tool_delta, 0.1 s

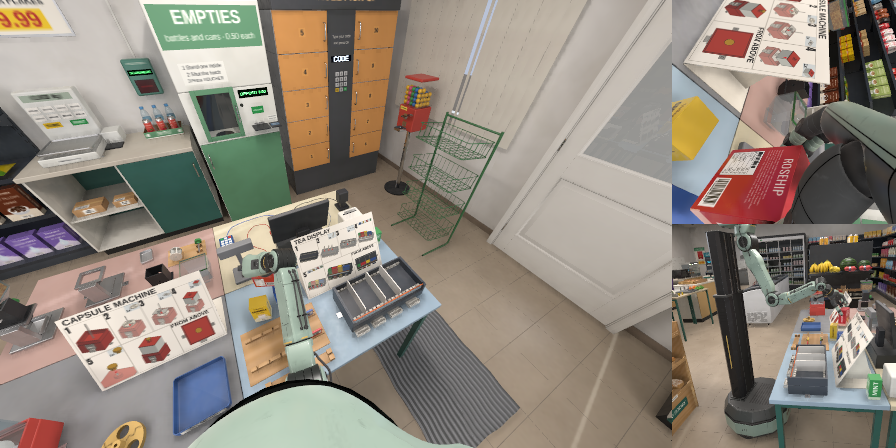R -296 752 533, -4 82 56, -100 0 -7, 83, tips 19 5 149, 31 107 150, 8 107 149, -13 52 67. Base. Head -21 43. Camera 975, 0 68 73, 100 0 0

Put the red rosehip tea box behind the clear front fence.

R487458481518500526485t501526499i499486500m500486498r500499501
